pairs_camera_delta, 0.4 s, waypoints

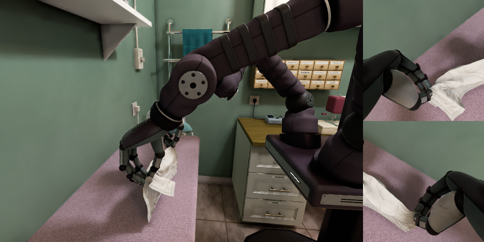R -41 72 622, -3 98 21, -98 -7 19, 0, tips 15 29 139, 20 44 139, 5 41 140, -12 42 136, -27 45 121. L -79 122 453, 2 93 36, 98 6 -20, 0, tips 16 -37 138, 20 -51 141, 4 -51 141, -13 -44 136, -28 -46 121. Camera 1264, 1 -96 -29

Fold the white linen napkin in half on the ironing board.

R: position x=-33 y=+32 z=+18 rotation rx=-0.8 ry=+1.1 rz=-3.9 thumb thumb_x=+2 thumb_y=+17 thumb_z=-5 index index_x=-1 index_y=-8 index_z=-4 middle middle_x=+0 middle_y=-5 middle_z=-3 ring ring_x=+0 ring_y=+1 ring_z=+0 | L: position x=-33 y=+33 z=+17 rotation rx=-0.8 ry=+1.1 rz=-3.8 thumb thumb_x=+1 thumb_y=-17 thumb_z=-6 index index_x=-1 index_y=+13 index_z=-6 middle middle_x=+1 middle_y=+6 middle_z=-3 ring ring_x=+0 ring_y=+0 ring_z=+0 little little_x=+0 little_y=+0 little_z=+0
